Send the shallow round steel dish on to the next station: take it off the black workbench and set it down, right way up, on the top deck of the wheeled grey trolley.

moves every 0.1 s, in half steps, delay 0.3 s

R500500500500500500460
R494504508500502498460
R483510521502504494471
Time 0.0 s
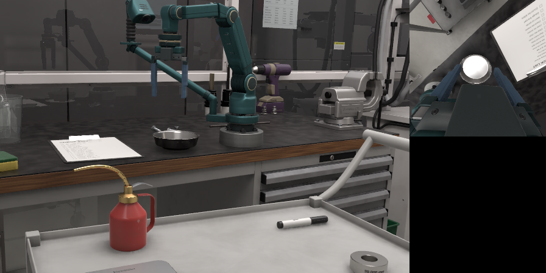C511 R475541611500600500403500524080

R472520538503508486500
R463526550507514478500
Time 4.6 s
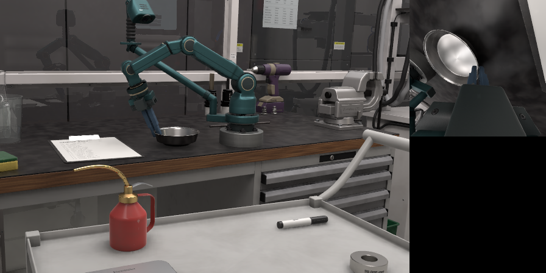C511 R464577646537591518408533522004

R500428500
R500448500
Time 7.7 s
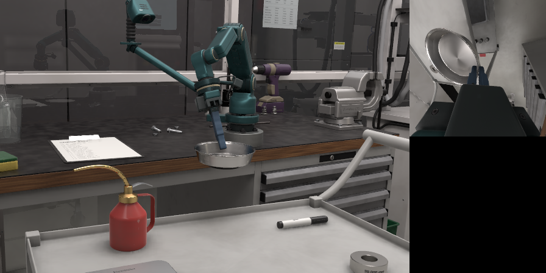C511 R517568551523592468497533594004

R545586413494540500500
R533604436496532500500
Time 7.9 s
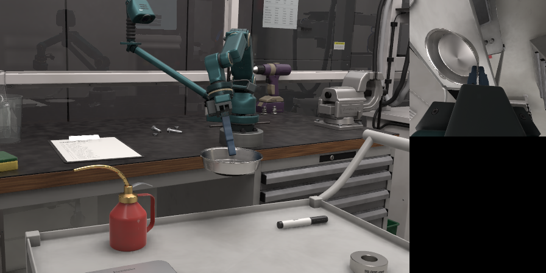C511 R522571541518592465510533594004

R522610455496522500500
R509598473
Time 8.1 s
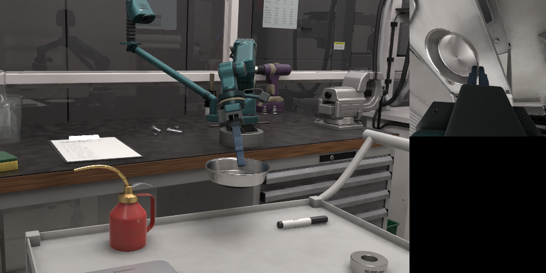C511 R527577532513592463522534591004

R503578486
R500554492496502500500
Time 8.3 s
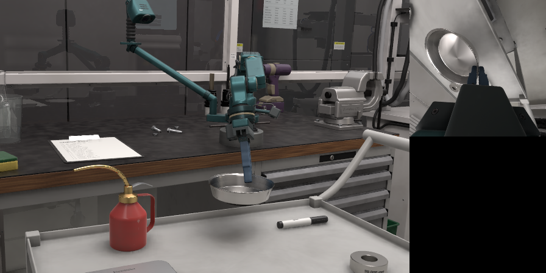C511 R530586527510592461530534589004

R498536496
R498520496
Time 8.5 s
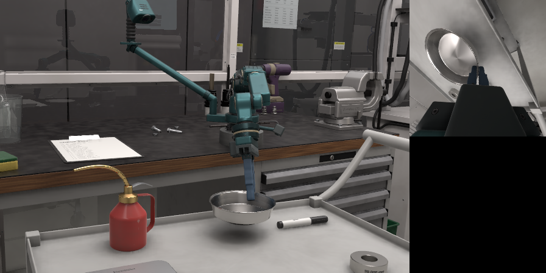C511 R531595525509592461533535588004

hold
hold
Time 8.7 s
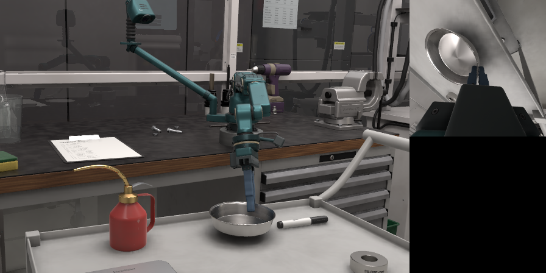C511 R531599525509591460533535588004

hold
R498508500500500502531
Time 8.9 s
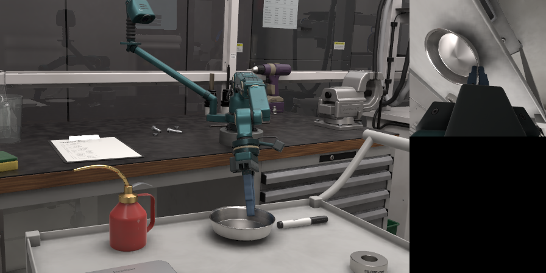C511 R531601525509591459534536587004

hold
hold
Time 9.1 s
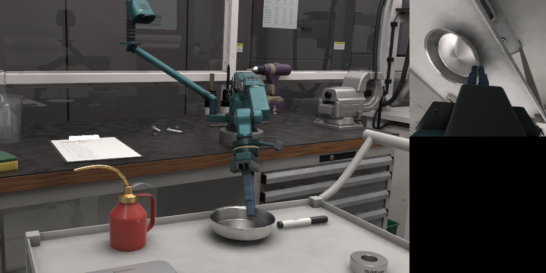C511 R531601525509591459534536587004

hold
R500498500
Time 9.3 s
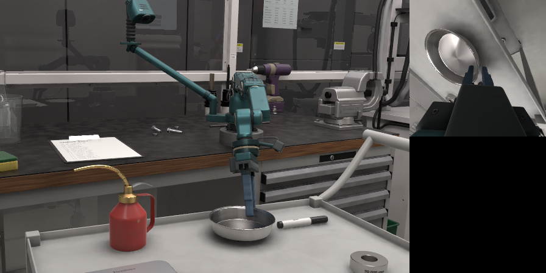C511 R531602525508591460534536587035

R498482506
R499464514
R497438524
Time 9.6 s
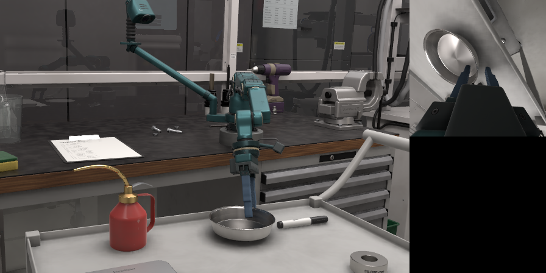C511 R531602525508591459533536587035

R496420534
R496408540
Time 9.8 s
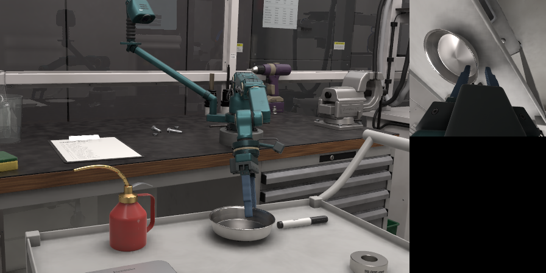C511 R531600525508591459533536587035

R498406542
R502418538
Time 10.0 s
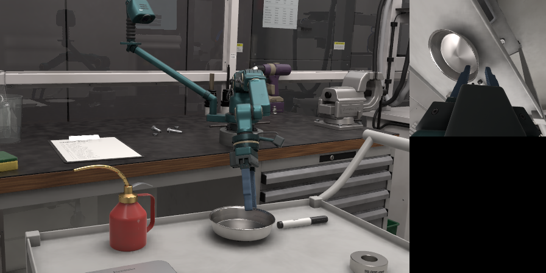C511 R531596527508591459533536587035

R502434530
R501460518
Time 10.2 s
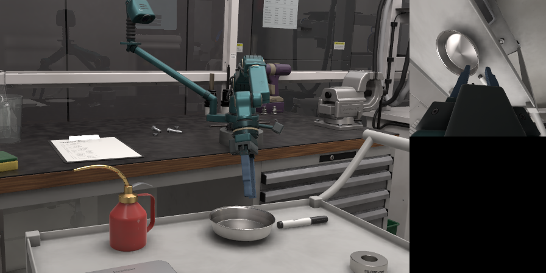C511 R530586531508591459533536587035

hold
R500496502
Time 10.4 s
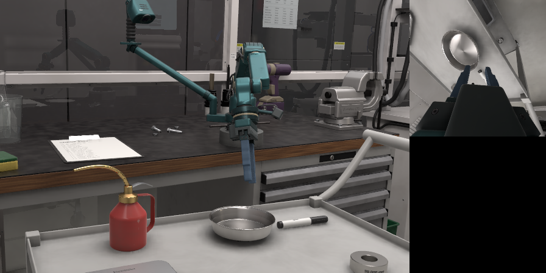C511 R530579534508591459533536587035

hold
hold
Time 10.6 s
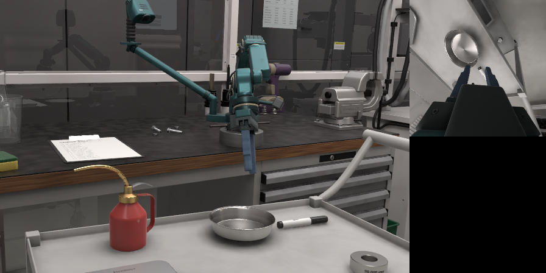C511 R530575536508591459533536587035

hold
hold
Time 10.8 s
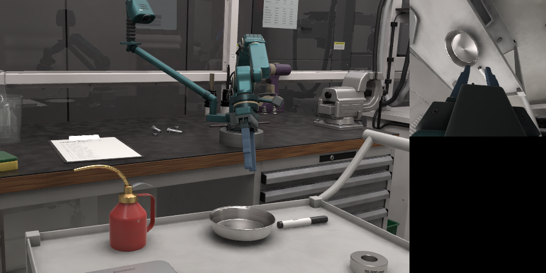C511 R530575536508591459533536587035

hold
hold
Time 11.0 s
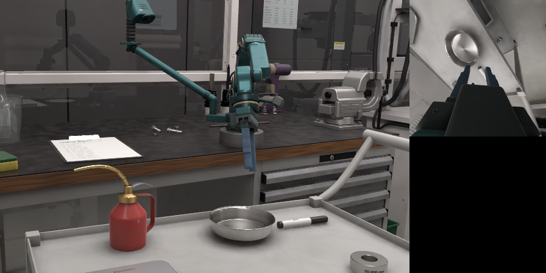C511 R530575536508591459533536587035

hold
hold
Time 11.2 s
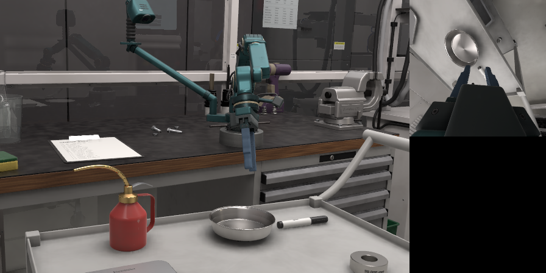C511 R531575536508591459533536587035

hold
hold
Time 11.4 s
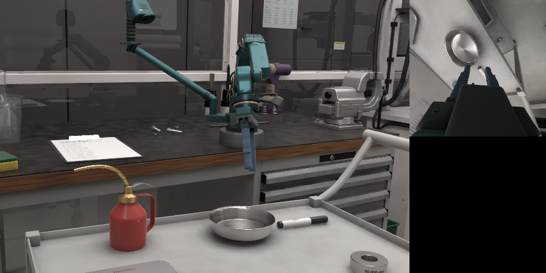C511 R531575536508591459533536587035

done
